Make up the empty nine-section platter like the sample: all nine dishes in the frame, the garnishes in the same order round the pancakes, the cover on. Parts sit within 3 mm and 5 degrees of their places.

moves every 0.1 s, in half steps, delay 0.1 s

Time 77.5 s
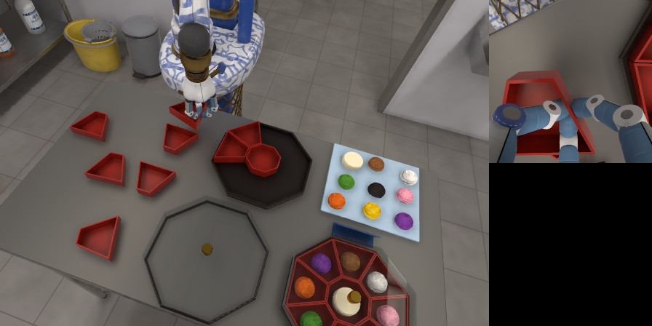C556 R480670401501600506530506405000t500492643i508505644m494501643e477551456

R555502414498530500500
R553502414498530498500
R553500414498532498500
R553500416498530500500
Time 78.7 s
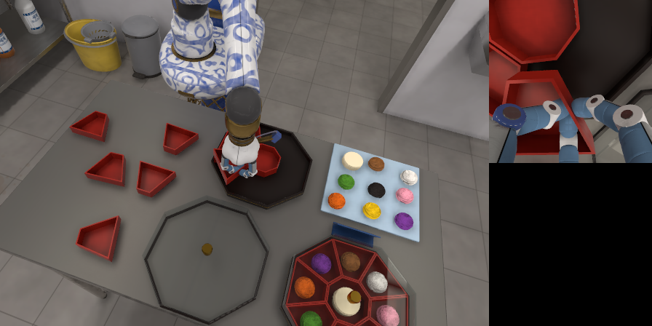C556 R507674357503600505479506402000t500492643i508505644m494501643e496576426

hold
R502506498500492500500
R502514496502486498500
R502518498
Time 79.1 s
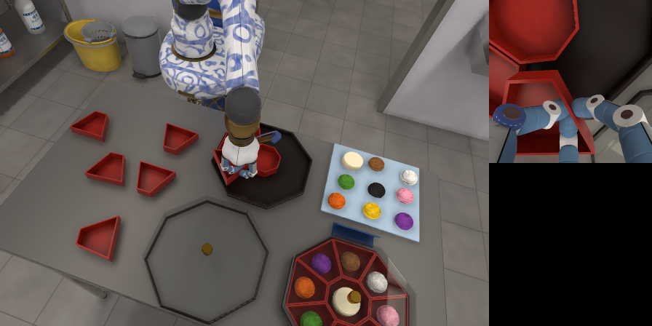C556 R508675356503600505483506402000t500492643i508505644m494501643e496577425

R500518502500498500500
R502514504
R506512506
R506512506
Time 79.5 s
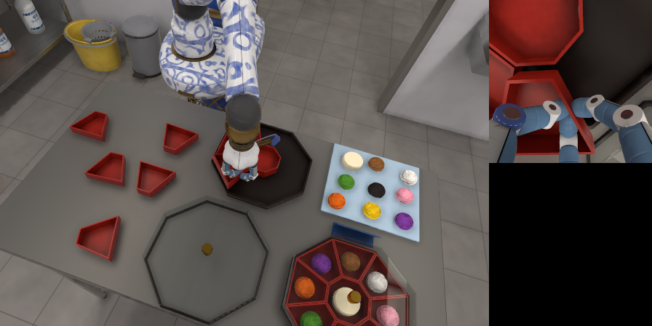C556 R508678357503600506485506401000t500492643i508505644m494501643e496578425

R504510504
R502512502
R500514500
R498512500
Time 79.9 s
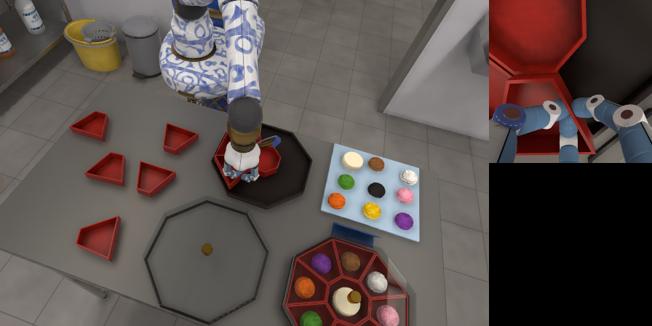C556 R509681358503600506485506401000t500492643i508505644m494501643e497579424

R498512500t500511494i484490489m515494490
R498510500t500504498i494496497m505498497
Rt500499500i501500500m499500500
Rt500499500i501501500m499501500
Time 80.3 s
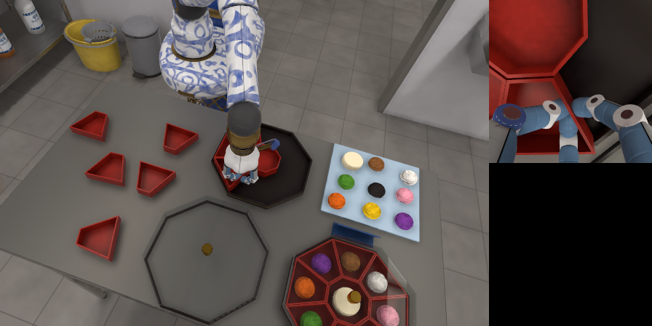C556 R509684357503600506485506401001t500491644i508505645m493501643e497580423

Rt500498500i501501500m499501500
Rt500498500i501501500m499501500
Rt500495500i505503500m494504501
Rt500493501i507504501m491507502
Rt500493502m492507503
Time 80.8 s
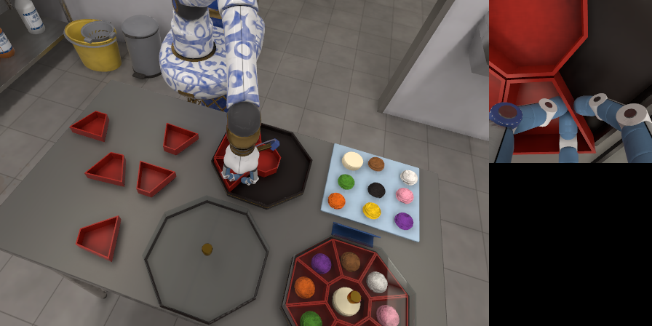C556 R509684358503600506485506401008t500488644i511507645m491503643e497580423

R500498500t500495502
R500482500t500497501i502501501m497503502
R498464500
R492458503i501500501m498502501
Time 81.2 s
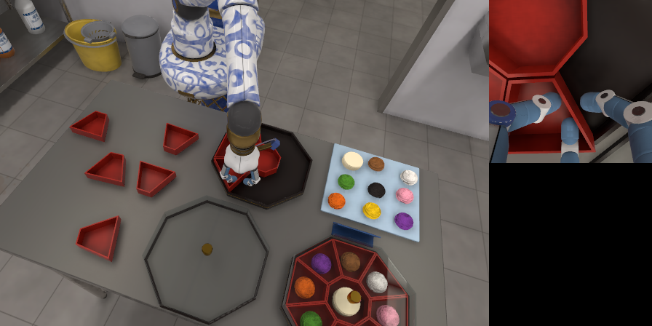C556 R509681357503600506485506401024t500480646i517510646m483509646e496578424

R482462503t500499500m499501500e495482514
R456472505500504500500
R431482507498506502500
R407490509498506502500
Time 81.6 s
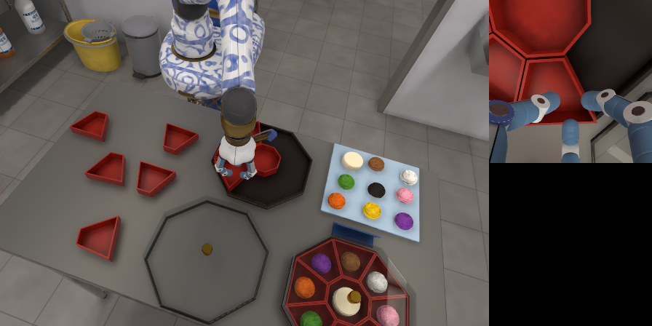C556 R504674358503600506484506401026t500479646i518510647m482510647e494575427

R397496510498508502500
R393498512498510502500
R391500512498510504500
R391500512498508504500
